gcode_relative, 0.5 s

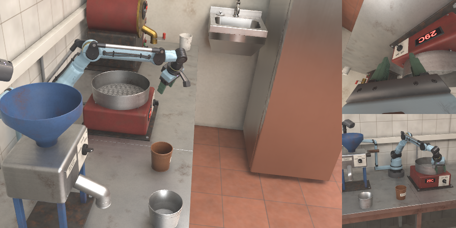R 416 262 185, -27 40 -88, -54 -82 -20, 55. Camera 508 -1163 890, -3 86 -51, 99 8 8

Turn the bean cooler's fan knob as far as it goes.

G91 G1 X7.3 Y27.1 Z-40.0 A7.5 B-7.3 C17.1 S49.6
